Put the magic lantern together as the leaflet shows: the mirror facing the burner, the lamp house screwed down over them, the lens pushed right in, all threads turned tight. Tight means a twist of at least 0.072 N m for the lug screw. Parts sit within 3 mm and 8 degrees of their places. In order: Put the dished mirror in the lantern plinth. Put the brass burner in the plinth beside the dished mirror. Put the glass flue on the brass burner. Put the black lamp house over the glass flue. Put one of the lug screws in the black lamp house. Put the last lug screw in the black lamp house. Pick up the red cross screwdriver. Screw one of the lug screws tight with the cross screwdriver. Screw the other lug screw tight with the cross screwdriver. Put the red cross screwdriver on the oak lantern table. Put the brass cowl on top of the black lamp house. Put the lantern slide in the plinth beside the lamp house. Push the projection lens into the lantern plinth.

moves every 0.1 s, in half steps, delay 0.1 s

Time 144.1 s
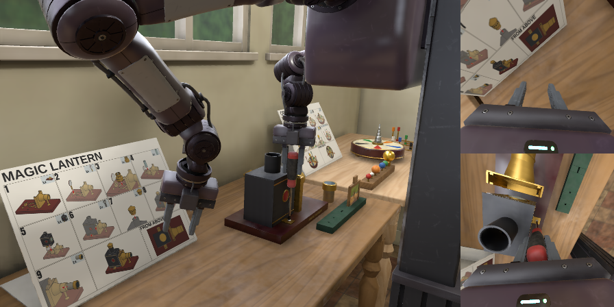C515 R545580506499600496595500469029e597486556 L475593437476595520596521519044e463488361

R502504499500556500500
R502504499500554500500
R502504499498534501500
hold
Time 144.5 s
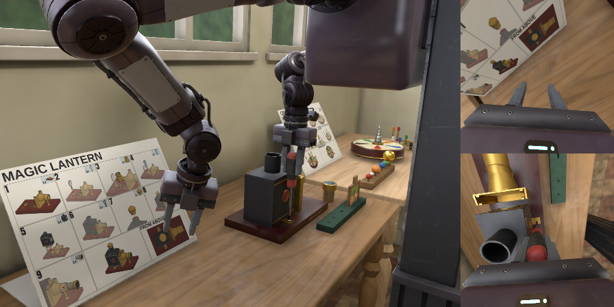C515 R545580506498600497577500437029e598487555 L475593437476595520596520519044e463488361

R503504498500504500500
hold
hold
R502504499498526501500
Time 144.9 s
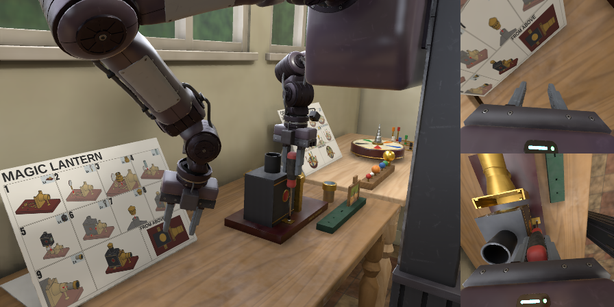C515 R545580506498600497576500435029e598487555 L475593437476595520596521519044e463488361

R502504499498550501500
R502504499498556501500e502500499
R503504498498554501500
R502504499500534500500
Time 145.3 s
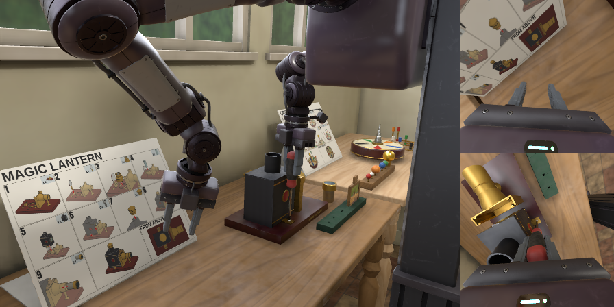C515 R545580506497600498550500413029e598488555 L475593437476595520596521519044e463488361

R502504499500512500500
hold
R503504498498502501500
hold
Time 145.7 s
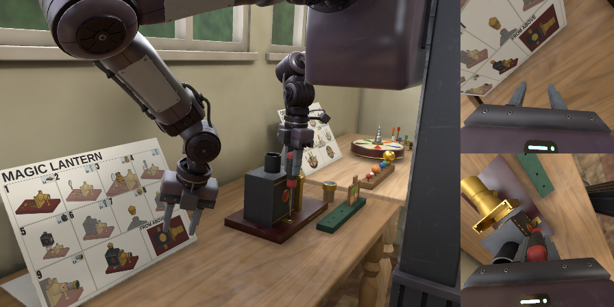C515 R545580506497600498541500409029e598488555 L475593437476595520596521519044e463488361

hold
R502504499498526501500
R502504499500550500500
R503504498500558500500
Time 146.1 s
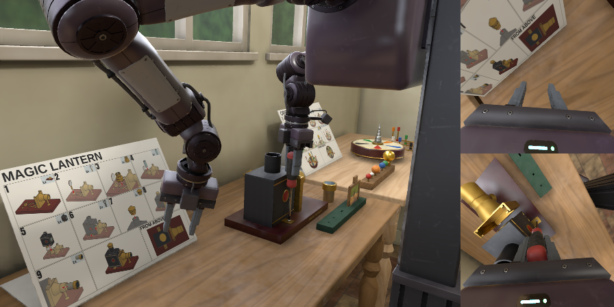C515 R545580506496600499529500404029e599488555 L475593437476595520596521519044e463488361

R503504498498554501500
R503504498498534501500
hold
hold
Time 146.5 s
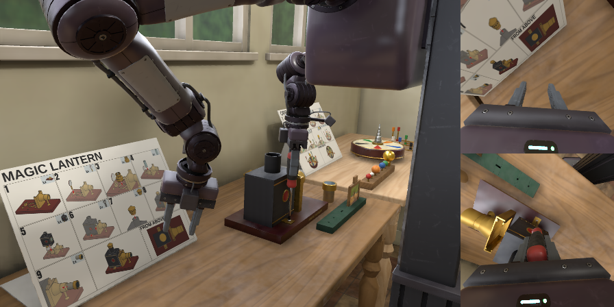C515 R545580506496600500499500400029e599489554 L475593437476595520596521519044e463488361

R502504499498530501500
R502504499498554501500
R502504499498540501500
R500504497498516501500
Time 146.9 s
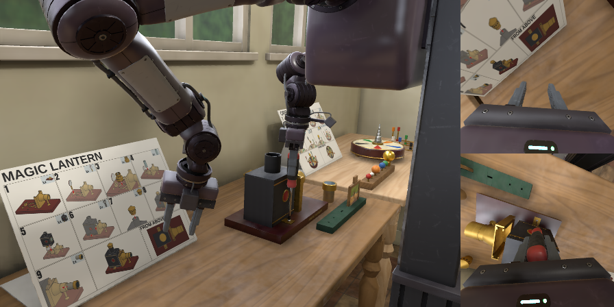C515 R545580506496600501474500403029e599490554 L475593437476595520596521519044e463488361

hold
hold
R503496498
R503490498498494501500
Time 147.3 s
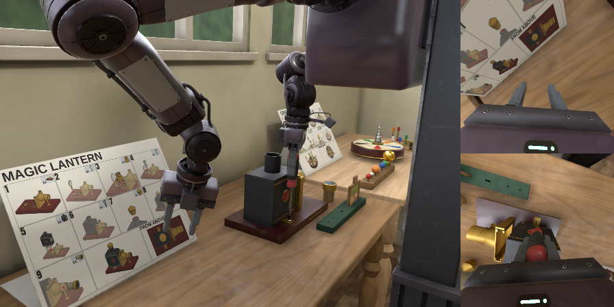C515 R545580506496600501473500404029e599490554 L475593437476595520596521519044e463488361

R500490497500458500500e496488505
R502496499500418500500e495486503
R502498499500402500500
R502498499500400500500
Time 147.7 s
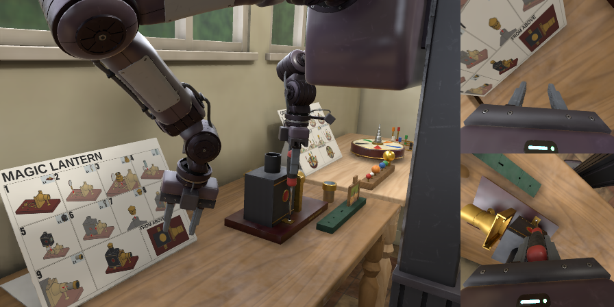C515 R545579506496600499514499401029e599488555 L475593437476595520596521519044e463488361

R502500499500398500500
R502500499500398500500e488490504
R502498499501398502500
R502498499501404502500
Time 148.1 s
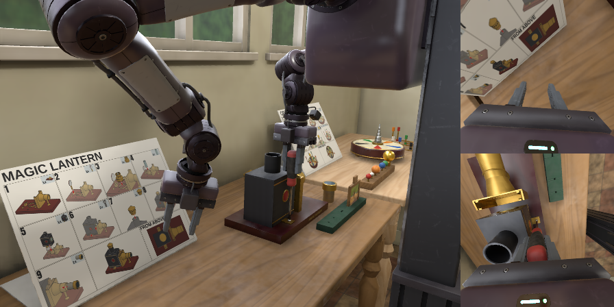C515 R545579506498600496580499440029e598487555 L475593437476595520596521519044e463488361

R503506498500440500500
R503512498500484500500
R502508499500522500500
R502502499500546500500
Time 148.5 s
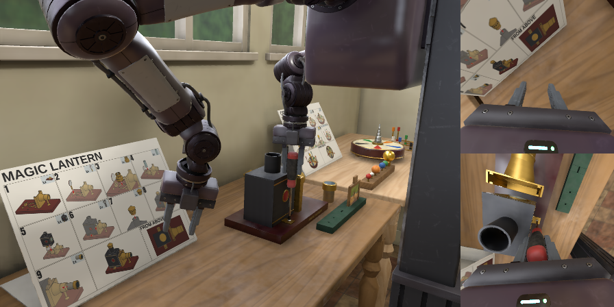C515 R545580506499600496594500465029e597487555 L475593437476595520596521519044e463488361

R503502500500556500500
R503502500500554500500
R502502499500534500500
R502502499500514500500
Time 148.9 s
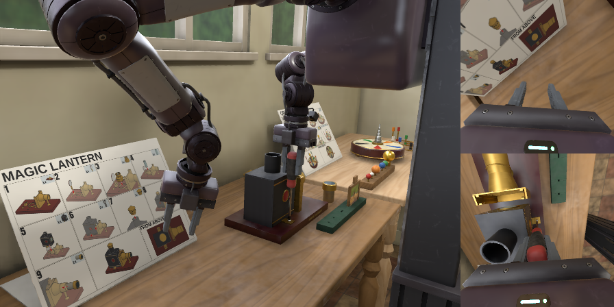C515 R545580506498600497577500436029e598488555 L475593437476595520596521519044e463488361

hold
hold
R503502500500526500500e498496501
R503504500500550500500
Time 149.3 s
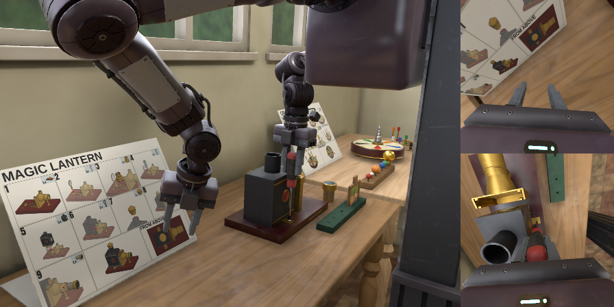C515 R545580506498600497574500433029e598488555 L475593437476595520596521519044e463488361

R502504499500558500500
R503504498500554500500
R504504499498534501500
R503504500497514500500
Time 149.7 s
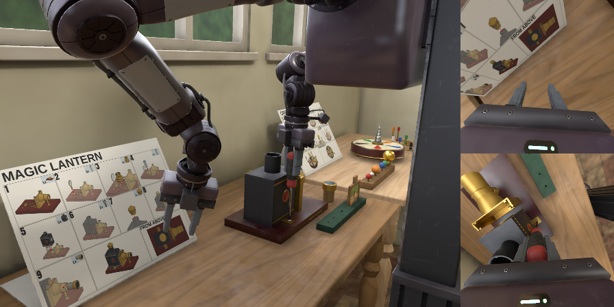C515 R545580506496600499544500410029e599488555 L475593437476595520596520519044e463488361

hold
hold
R503504498500526500500
R503504498500552500500
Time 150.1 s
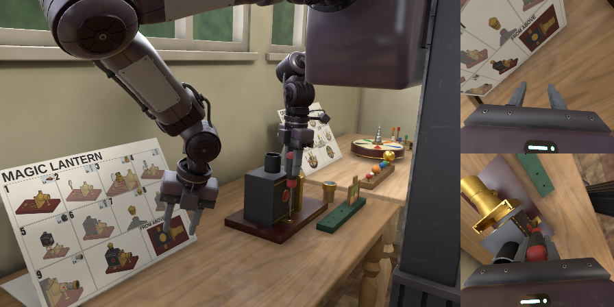C515 R545580506497600498539500408029e599488555 L475593437476595520596521519044e463488361

R503504498500560500500
R503504498498556501500
R502504499497536500500
hold
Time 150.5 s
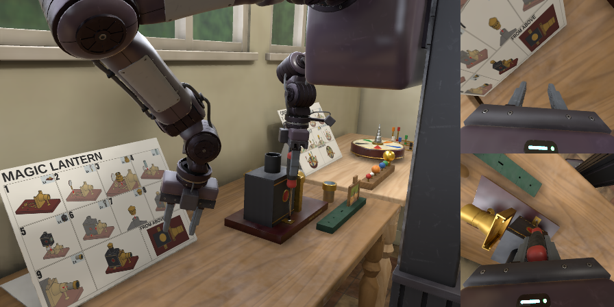C515 R545580506496600500502500400029e599490554 L475593437476595520596521519044e463488361

R503504498
hold
hold
R503502498500496500500
R502500499500488500500e495494503
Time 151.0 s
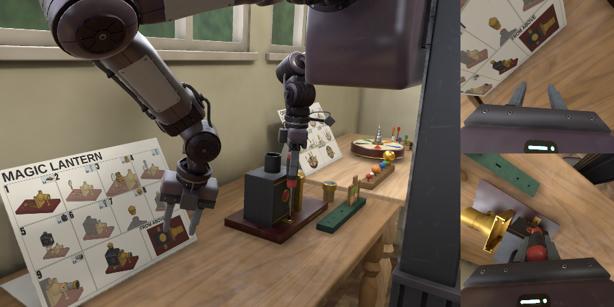C515 R545580506496600500500500400029e599490554 L475593437476595520596521519044e463488361

R503498500
R503496500
R502496499500500500500
hold
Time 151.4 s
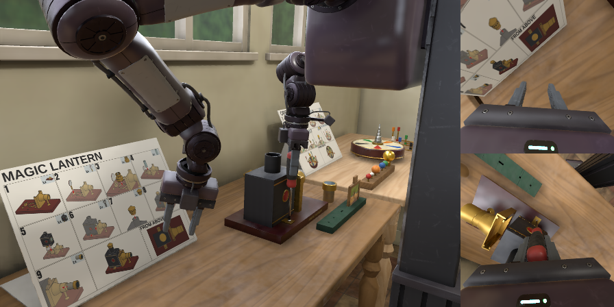C515 R545580506496600499505500400029e599489555 L475593437476595520596520519044e463488361

hold
R502486499
R502468499499496498500
R500430490501484494500e459456512
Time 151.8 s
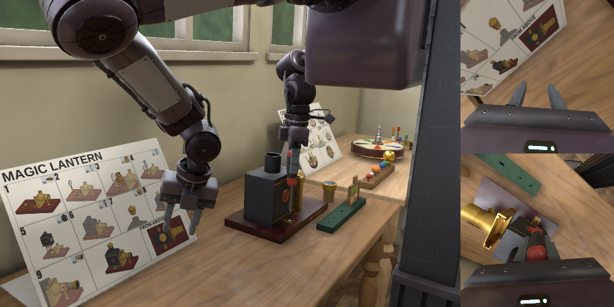C515 R545577506496600499507499400029e599488555 L475593437476595520596521519044e463488361

R499396481505468489500e421420517
R495384479504454485500e408396509
R488388479503444483500e410380495 Le500500503
R476404483499438488500e430382484
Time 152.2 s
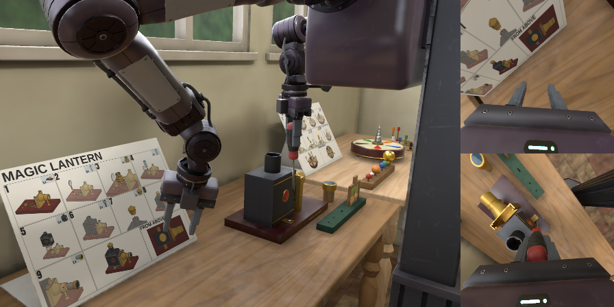C515 R543556503504600501533499406029e586473557 L475593437476595520596521519044e463488361

R466422490495436493500e459394480
R457442499491438501500e488406479
R452458505489438505500e500422480
R449470512490438510500e505452487
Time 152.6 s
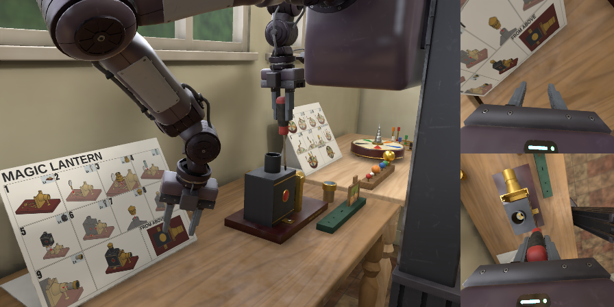C515 R533540501506600499577495437029e577445552 L475593437476595520596521519044e463489361

R450478513491438511500e507480495
R459486515493438510500e506492498
R468490518497436510500
R475492520500436507500
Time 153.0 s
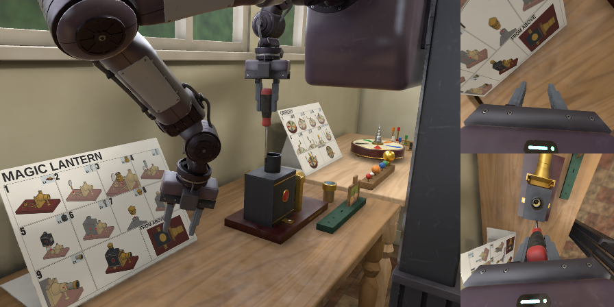C515 R523536505500600495598499480029e578442551 L475593437476595520596520519044e463489361

R482496523502436506500
R486502525503436505500
R488506528504438502500e492490496
R487510534504438502500e490500497
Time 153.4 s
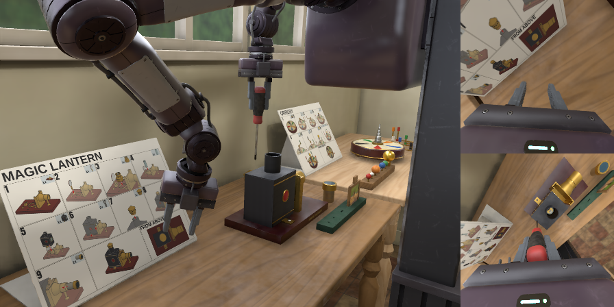C515 R519537510499600496597502523029e578442551 L475593437476595520596521519044e463488361

R484516536504436502500
R485526538504436499500
R486532539504436499500
R491544536503436500500
